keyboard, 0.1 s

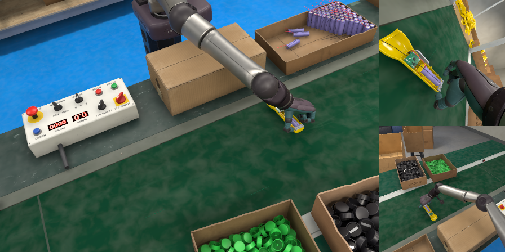R 275 952 802, 15 94 -30, 90 0 44, 32, tips 15 13 111, 17 75 108, 6 43 70, -10 41 61, -22 40 56. Camera 971, -7 75 66, 100 10 0

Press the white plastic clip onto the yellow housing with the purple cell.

> d1 r1 x3 middle 0 0 1 ring 0 0 1
